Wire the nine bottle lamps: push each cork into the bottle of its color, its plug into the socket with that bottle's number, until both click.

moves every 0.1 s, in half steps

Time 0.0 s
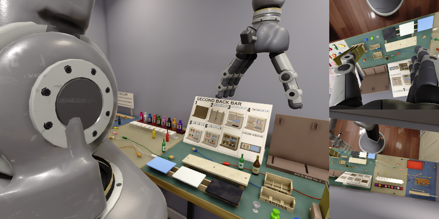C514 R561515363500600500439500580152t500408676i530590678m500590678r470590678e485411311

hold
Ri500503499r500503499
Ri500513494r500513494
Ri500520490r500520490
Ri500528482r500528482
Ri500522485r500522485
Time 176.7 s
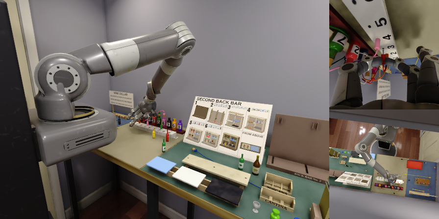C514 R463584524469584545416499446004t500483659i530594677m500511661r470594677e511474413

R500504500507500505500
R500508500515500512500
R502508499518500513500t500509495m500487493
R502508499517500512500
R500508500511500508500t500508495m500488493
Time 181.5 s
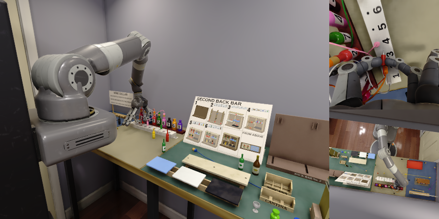C514 R461590525515598485418503442005t500483659i530622660m500512661r470623658e468475450

Rt500507495i500497502m500488492r500496503
Rt500511493i500494505m500483488r500493506
Rt500509494i500492506m500486491r500493506
Rt500507496i500493505m500490494r500493505
Rm500490495
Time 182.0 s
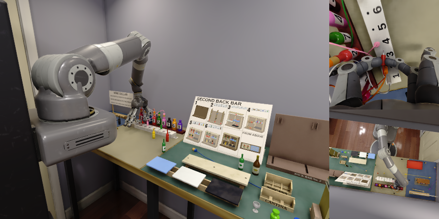C514 R461590525515598485418503442005t500483658i530608670m500511660r470611668e468475450

Ri500498501r500496503
R502496499506500504500r500495503
R502492499512500510500e540482473
R504488496520500517500m500489494r500499501
R504486496526500521500m500490494r500497501
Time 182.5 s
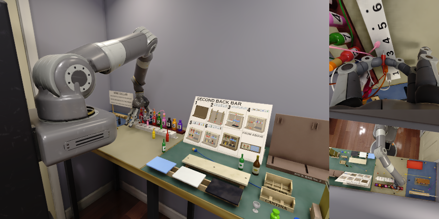C514 R461588525506600496418503443005t500483658i530603674m500511660r470607671e476471445

R504488496529500521500t500508496m500488493
R504490496529500521500t500509495m500486492r500498501
R504496496530500523500t500510494m500484490r500496502
R504498496530502523500t500511493m500482489r500495503
R504498496530502523500t500513492m500480487r500496502
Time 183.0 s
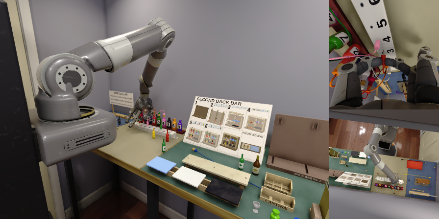C514 R462586524486596524417502444005t500483658i530603674m500511660r470600674e494467430

R503498496529500521500m500479487r500497501
R504498496529500521500
R504500496530500523500r500498501
R504500496531500522500r500496501
R504500496531500522500t500514491m500478486
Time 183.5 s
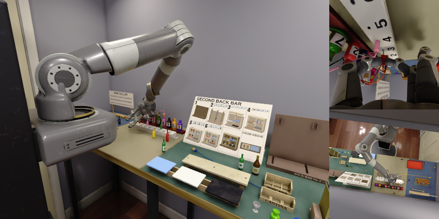C514 R462586524469582549417501445004t500483659i530603674m500511661r470596676e510473414

R504500496529500521500
R505498497528502520500
R504500498521502514500
R501500497514500511500t500513493i500505497m500481488
Rt500512493m500483489r500500501
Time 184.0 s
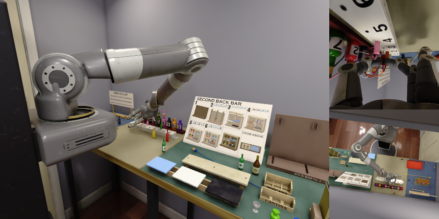C514 R463585524459566563416500446004t500483659i530603674m500511661r470594676e522488401

Rt500508495i500504498m500488493r500498501
Rt500508496m500489494r500499501
Ri500501499
Rr500501500
Ri500499500
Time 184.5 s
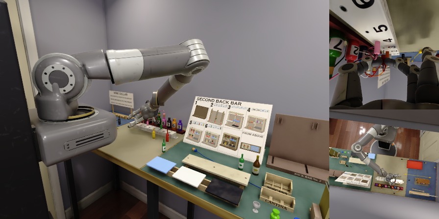C514 R463585524459565563416500446004t500483659i530607671m500511661r470594677e522490400

R500504500501500502500i500497502
R500508500502500504500
R502508499i500496502m500488493
R500506500i500499500
R498508501
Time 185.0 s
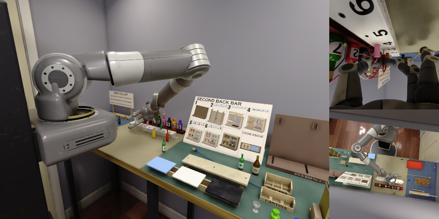C514 R463587524458564564416499446004t500483659i530602673m500511661r470594677e523493399

R498510501i500498501
R500510500i500496502
R502510499t500508495
R500510500498500501500t500509495i500497501m500486492
Rt500511493i500497501m500484490
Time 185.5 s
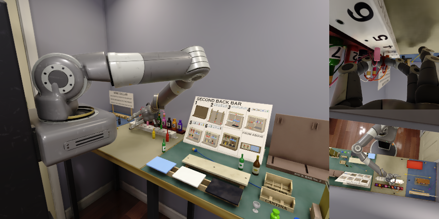C514 R463589524457564564416499445004t500483659i530598675m500511661r470594677e523495399

Rt500512493i500497501m500482489
Rt500513492i500496501m500481488
R499502498m500480487
R499506498t500515491m500478485
R499510498t500516490m500476484
hold
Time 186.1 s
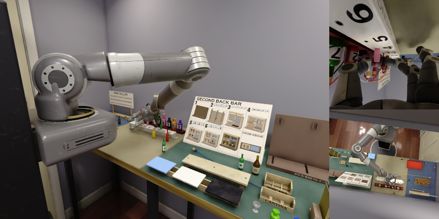C514 R463589524458564564416499446004t500484659i530594676m500511661r470594677e523496400

hold
R499508498501500502500
R501508497505500502500
R501508497505500502500
R501508497505500502500
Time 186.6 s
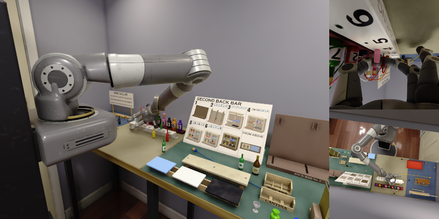C514 R463589524457562566416500445004t500483659i530594676m500511661r470594677e524498398

R499508498504500503500
hold
hold
R499510498
R499514498
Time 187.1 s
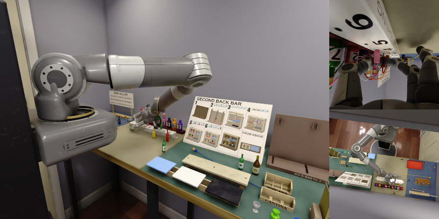C514 R463590523456560567416500445004t500483659i530594676m500511661r470594677e525501396

hold
hold
R500500500500500500500
hold
hold
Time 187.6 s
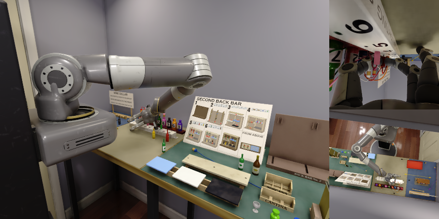C514 R463590524456560567416500445004t500483660i530594676m500511661r470594677e525501396

hold
Ri500501500m500476484
R500502500t500513491i500506498m500481487r500506497
R499504498t500505495i500518490m500494494r500517491
R499506498t500498498i500522487m500505499r500523486
Rt500496498i500521487m500508499r500517489
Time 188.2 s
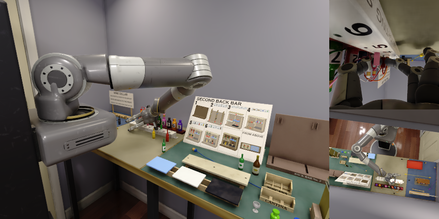C514 R463591523456560567416500445006t500483658i530612666m500512659r470612667e525501396

R498502501498500501500t500496499i500516488m500509500r500515489
Rt500496500m500505501r500511491
Rt500497500
hold
R500498500498500496500m500499500r500503497
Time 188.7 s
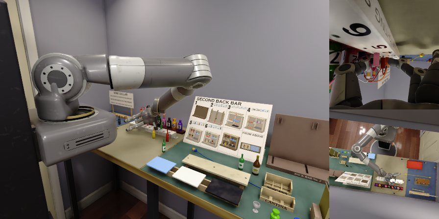C514 R463591523456560567416500445017t500479657i530624657m500519660r470622660e525502397

R499498503494500496500
R496494506487500493500t500500501
R497492508481500489500t500501501
R495488512479500486500
R494490510478500487500
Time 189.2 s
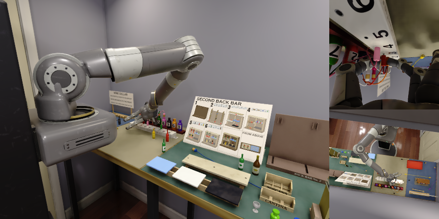C514 R462589525462573557416500445016t500479658i530624657m500518660r470622659e518486407

R496492506485500492500t500501500
hold
hold
hold
Rt500502500m500497500r500503497
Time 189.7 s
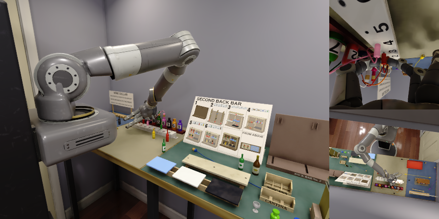C514 R462589526464577554416499446016t500479658i530624657m500518660r470622659e515482411

Rt500505500m500495500
R500498500m500495500
Rt500505500m500495500r500503497
R500500500t500504497i500499502m500493496r500502498
Rt500510494i500495504m500483490r500499501
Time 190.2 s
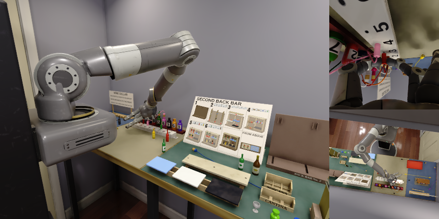C514 R462589526464576554416499446008t500483658i530624657m500514661r470621661e515482411

Rt500515490i500493506m500475483r500496504
Ri500492506m500475484r500493506
Rt500515491i500492506r500492506
R500504500i500492506r500492506
R498510501i500492505r500493505
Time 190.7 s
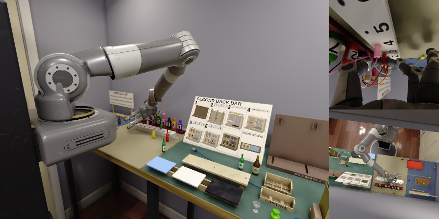C514 R462589526464576554416499446006t500484657i530612666m500513659r470611668e515482411

R498514501i500492505r500494504
R500520500i500492505r500498501
R500524500i500492505r500499501
R499528498i500492505r500498501
R499528498i500491504r500497502
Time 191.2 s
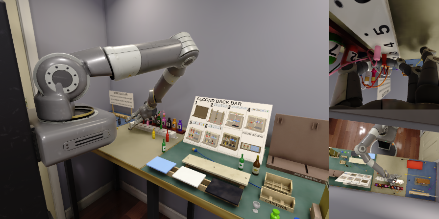C514 R462591526464576554416499446006t500484656i530601674m500513659r470606671e515483412

Ri500493503r500498501
Ri500495502r500498501
hold
Rm500476486r500498501
R501516497t500511495i500505498m500480490r500503498
R501512497t500502499i500516492m500493497r500512492
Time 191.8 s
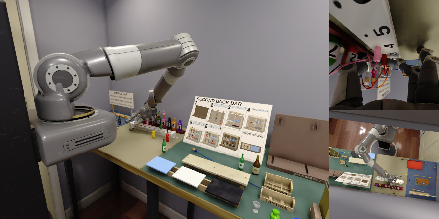C514 R462591526464576554416499446006t500484656i530597675m500513659r470605672e515483412

Rt500495501i500523487m500504501r500518487
R501512497t500494502i500517489m500507502r500517487
Rt500494502i500514490m500508502r500512491
R498502501t500495501i500509492
Rt500496501i500508493m500502500
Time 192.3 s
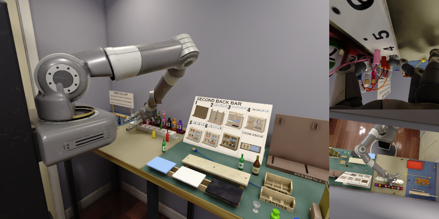C514 R462592526464577554416499446020t500478658i530622660m500521660r470625657e515484412

Rm500499500
Rt500500501
Rr500501499
R500498500t500497501m500503500
R501482497t500492501m500507500
R502460495t500492500
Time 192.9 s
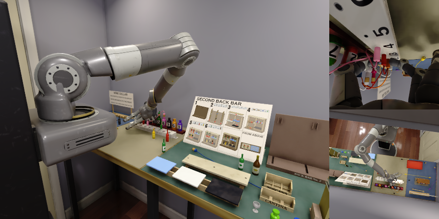C514 R462590526464576554416499446027t500473659i530625657m500524660r470623658e515483412

R504434480499500498500t500495500
R508418462496500497500t500499499r500502498
R509424437493500495500
R513442415490500494500
R524460405487500493500
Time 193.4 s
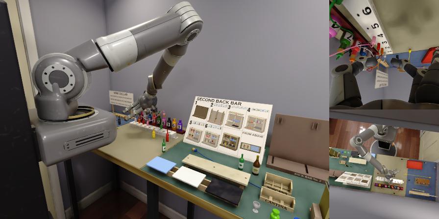C514 R465571510468581550416500446033t500471658i530625657m500527660r470623659e514464399

R540472406487498493500
R557486413486498494500
R571498419486500494500
R579504426485500492500
R583506429485500492500
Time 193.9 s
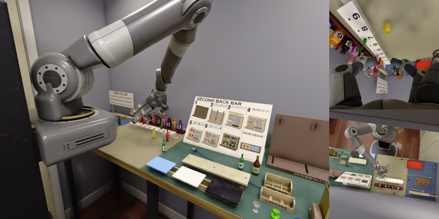C514 R483569487475589539416500446033t500471658i530625657m500527660r470623659e515455379

R586506430484500495500
R586508430484500495500
R587508432485498492500
R584508431485498492500
R584506431485500492500
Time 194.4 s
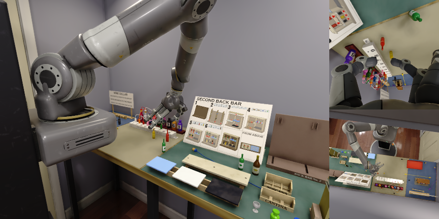C514 R504570469480594527416498445033t500471658i530625657m500527660r470623659e516454365

R587506429485500492500e495494471
R586510430485500492500e497496477
R585514433485500492500e498498483
R582528436487500491500e504508491
R574546443487502493500
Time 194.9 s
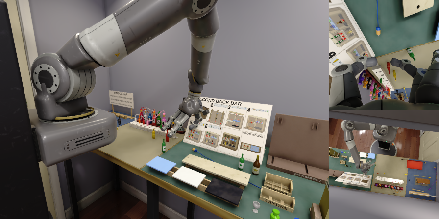C514 R529576448487598514416497446033t500471658i530625657m500527660r470623659e515454359

R561568456490502494500
R544584471
R521578485496500497500
R506558495
R502530499
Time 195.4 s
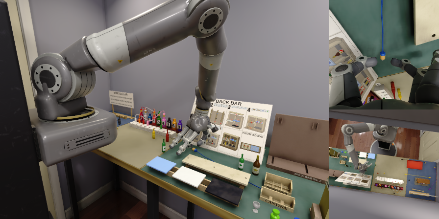C514 R538593442489599510416496446033t500471658i530625657m500527660r470623659e521464361

R500510500
hold
hold
R498510501500498500500t500503500m500497500r500502498
R498522501500494500500t500506500m500495500
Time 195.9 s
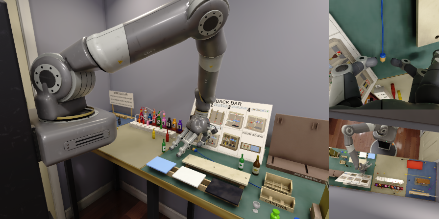C514 R537596442489599510416496445031t500472658i530625657m500526660r470622659e522465362

R500524500m500495500
R500520500m500495500
R500512500t500503500m500495500
Rm500495500
Rt500503500m500495500
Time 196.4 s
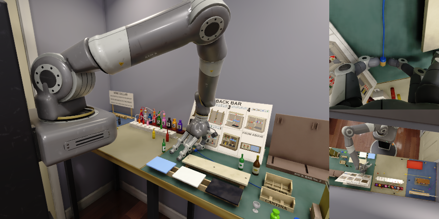C514 R538600442489599510417496444019t500477658i530625657m500519660r470622660e523468363

Rt500503500m500495500
Rt500504500m500495500
Rt500504500m500495500
Rt500501499i500499501m500496498
Rt500507496i500495504m500487492r500499500
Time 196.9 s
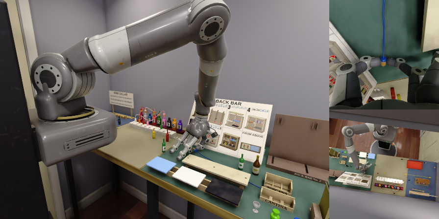C514 R538600442489599510417496444011t500480658i530625657m500514661r470622660e523468363

Rt500512492i500493506m500479485r500496503
Rt500514491i500492506m500477484r500493506
Rt500515492i500492506m500477486r500494505
Ri500492506r500495503
R501496502i500492506r500495503e501504493
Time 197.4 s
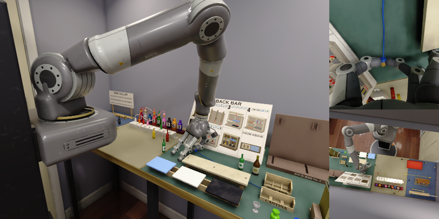C514 R537600442489599509417496444007t500481657i530616664m500512659r470609669e523468363

R500482504i500492505r500497502
R498466505i500492505
R495450512i500492505
R494438523i500492505
R496432536i500492505r500503498
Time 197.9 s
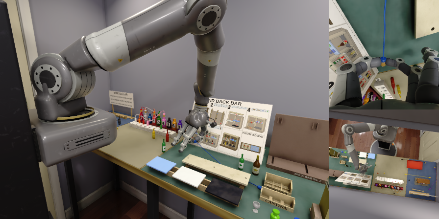C514 R537587446489599510417497444007t500482657i530604672m500512659r470605672e520462363

R493428548497498499500i500491504
R478426554497496499500i500492504
R461428556497496499500
R437442543497496499500e479466524
R416458529498494501500
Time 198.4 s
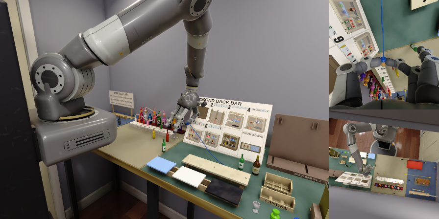C514 R525569459490599507419496441007t500482657i530595676m500512659r470606672e514452371

R405470521498494501500
R399478517498494501500
R399486517498494501500
R402492523498494501500
R402502527499494503500
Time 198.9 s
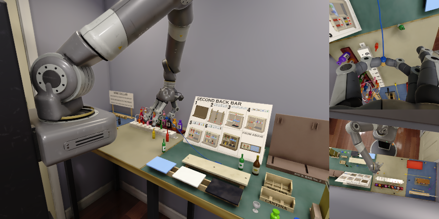C514 R498565465490599505423495437007t500482657i530595676m500512659r470606672e507443377

R402510532499492503500e493502544
R403514533499494503500e495508552
R406518536499494503500e491510558
R406522536499494503500e488514564
R408526540499494503500e487518567
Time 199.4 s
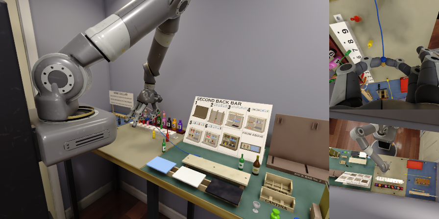C514 R471570475488599503427493432007t500482657i530595676m500512659r470606672e504445393

R411530540501494502500e487524572
R414534543501494502500
R414536543501494502500
R414538543502492504500
R412540540502492504500
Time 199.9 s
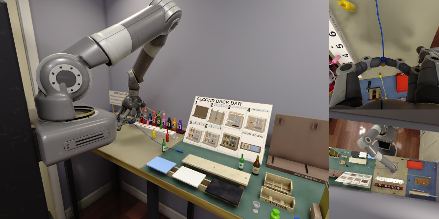C514 R446580487485599502431491428007t500482657i530595676m500512659r470606672e498453414

R415540536502494504500
R418542528500494504500
R423544521500494504500e474540556
R444548513501496502500e480542546
R465552506e487540536
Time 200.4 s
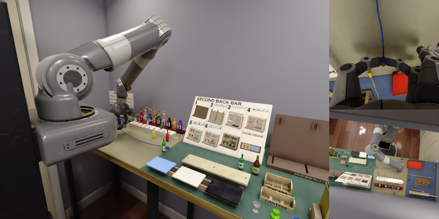C514 R427593493483599500435489425007t500482657i530595676m500512659r470606672e490464431

R486546503503498501500e494530523
R496536502e497520513
R502520499
hold
hold
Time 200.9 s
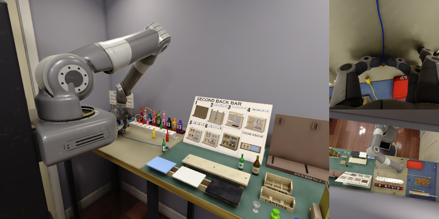C514 R426599493482598500436488424007t500482657i530596675m500512659r470606672e490470435

hold
R500500500500500500500
hold
hold
hold
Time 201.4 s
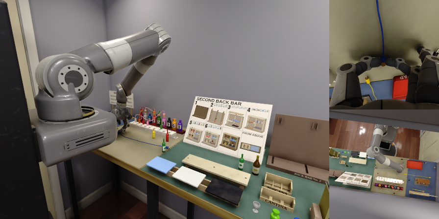C514 R426599493481598499436487424007t500482657i530596676m500512659r470606672e490470435

hold
hold
R500500500500500500500
hold
hold
hold
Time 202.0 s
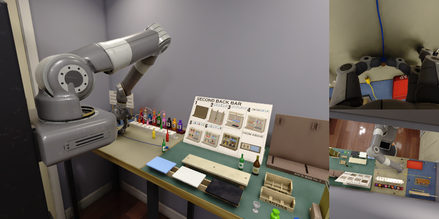C514 R426599493481598499436487424007t500482657i530596676m500512659r470606672e490470435

R500500500502500499500t500509495m500485492r500501499
R501504497504500498500t500502499i500499500m500497499r500501500
R501506497505500497500t500499500i500499500m500501500
Rt500497500i500499500m500502500r500502499
Rt500496500i500499501m500502499
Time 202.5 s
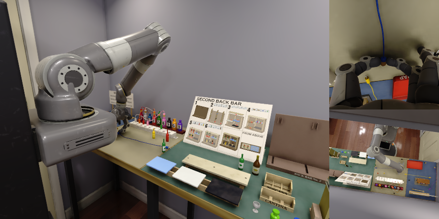C514 R426599493482598500436488424012t500479657i530596675m500515660r470606671e490470435

Rt500494500i500505498m500507499r500504498
Rt500489501i500510495m500513499r500510493
Rt500493500i500518490m500511500r500508494
Ri500521486r500513490
Rt500498501i500522484r500510492
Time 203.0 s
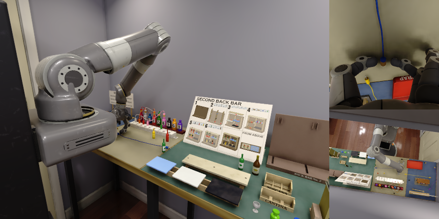C514 R426600493482598501436489424032t500471657i530616664m500527660r470617663e489470435

Ri500512490r500509493
Ri500505496r500505495
hold
Rr500504497
Rr500503497
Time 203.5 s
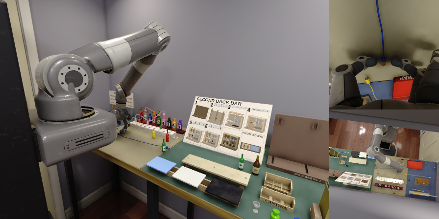C514 R426599493483598501436490424033t500471658i530624657m500527660r470622659e489469435

Rr500505496
R502492499r500502498
R504472498
R503452496500506500500
R504442496496518497500i500501499
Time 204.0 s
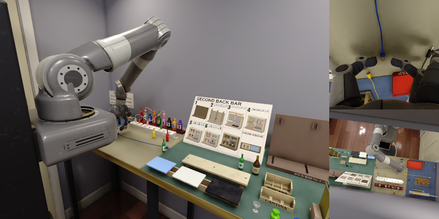C514 R426592493483599502433490426033t500470658i530624657m500527660r470625657e490465433

R504448496494526496500
R502470499493532495500
R502492499493534495500
R500502500493536495500
R500502500491536496500
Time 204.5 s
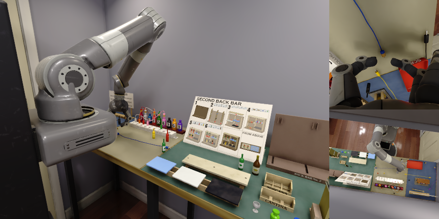C514 R427587492488599500413489452033t500470658i530625657m500527660r470625657e485457431

R500502500491534496500e488502511
R500504500491534496500
R500504500492536497500
R500502500492536497500
R500502500492534497500
